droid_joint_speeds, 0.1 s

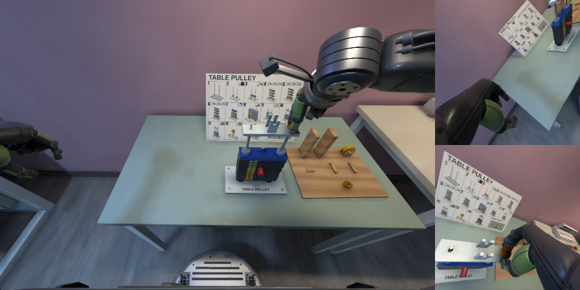R joints 131 48 -112 127 82 -88 100, 421 -200 296, -1 1 -100, 90 -43 -1, 21, tips 14 28 124, 24 64 124, 6 64 124, -10 40 62, -21 40 56. L joints 59 117 -49 126 117 -56 -14, 310 396 277, 0 -1 -100, -90 43 -1, 23, tips 15 -20 125, 15 -74 125, 6 -43 74, -10 -40 66, -21 -39 60. Torso joints 337. Base. Head 0 49. Camera 97 0 583, 66 0 -75, 0 -100 0

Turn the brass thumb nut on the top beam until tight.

[-0.08, -0.44, -0.02, -0.37, 0.40, -0.55, 1.12, 0.93, -0.021, -0.112, 0.034, 0.006, 0.049, 0.014, 0.006, 0.042, 0.018, 0.000, 0.000, 0.000, 0.000, 0.000, 0.000, 0.00, 0.00, 0.00, 0.00, 0.00, 0.00, 0.00, 0.76, 0.000, 0.000, 0.000, 0.000, 0.000, 0.000, 0.000, 0.000, 0.000, 0.000, 0.000, 0.000, 0.000, 0.000, 0.000, 0.000, 0.000, 0.000, 0.00, 0.00, 0.00]
